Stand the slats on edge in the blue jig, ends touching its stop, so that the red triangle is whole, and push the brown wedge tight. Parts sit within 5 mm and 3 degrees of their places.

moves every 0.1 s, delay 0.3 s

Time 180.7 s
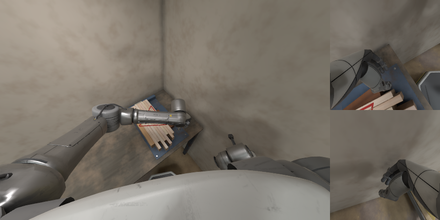C554 R607669289501599511600499496023t515531634i525570635m507570635r489571631e590626197 L531669337481595476424470443035t514475634i525424636m507424635r489423631e436599311 E490554

hold
hold
L492500504t500501500i500498500m500498500r500498500
L484501511500501501500t499505500i500495500m500495500r500495500
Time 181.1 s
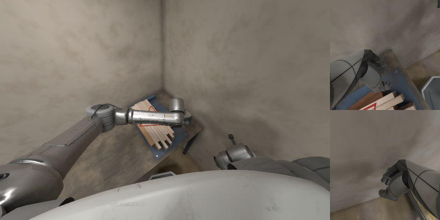C554 R607669289501599511600499496023t515531634i525570635m507570635r489571631e590626197 L532665337485596478423474442035t514475634i525424636m507424635r489423631e434599312 E490554

L474502520501501502500t499508500i500492500m500492500r500492500
L465504529501501504500t498510500i500490500m500490500r500490500
L458505535501501504500t498511500i500489500m500489500r500489500e482484507
L456504537501501504500t498511500i500489500m500489500r500489500
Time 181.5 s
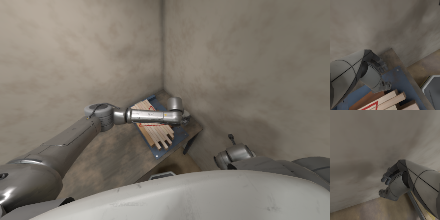C554 R607669289501599511600499496023t515531634i525570635m507570635r489571631e590626197 L527666340483596478422473443041t514478634i525420636m507420635r489420632e431597312 E490554

L455504537502501505500t498511500i500489500m500489501r500489500
L455504537502501505500t499508499m500492500r500492500
L454504538502501504500
L455504538502502504500t500502500
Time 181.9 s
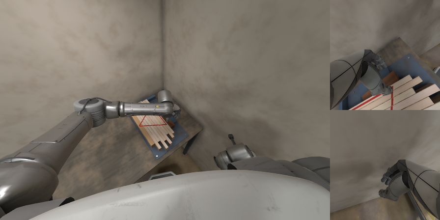C554 R607669289501599511600499496023t515531634i525570635m507570635r489571631e590626197 L509668356477595480423469443068t512491634i525406636m507406635r489406632e423590314 E490554

L455505537502502505500i500499500
L457506536502501505500
L463509530501501503500
L471513522501501502500e510500503
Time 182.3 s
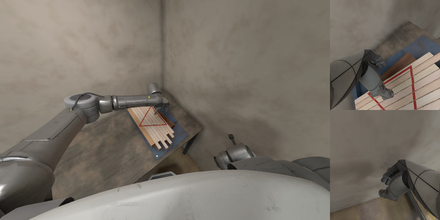C554 R607669289501599511600499496023t515531634i525570635m507570635r489571631e590626197 L489671373470594482424466445081t511498634i525401636m507400635r489400632e420586316 E490554

L481518513
L489520505501500501500
L495520499501500501500
L498517497
